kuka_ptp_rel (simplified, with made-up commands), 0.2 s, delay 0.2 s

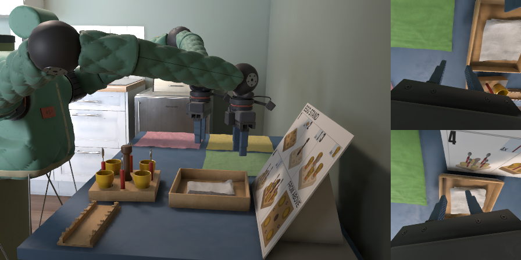R joints 116 34 -118 84 -68 80 17, 896 -208 124, 0 0 -100, 44 -90 0, 44. L joints 116 13 -110 92 114 -76 69, 758 -121 130, 0 0 -100, -5 -100 0, 46. Torso joints 462. Base. Camera 994 -1276 419, -21 95 -22, 98 22 2

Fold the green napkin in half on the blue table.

R: PTP_REL {A1 -0.64, A2 -1.00, A3 0.80, A4 0.00, A5 -0.32, A6 0.04, A7 -5.34}
R: GRIP(47.4)
L: PTP_REL {A1 -0.73, A2 2.95, A3 0.29, A4 0.64, A5 -1.20, A6 -0.77, A7 -9.14}
L: GRIP(48.7)
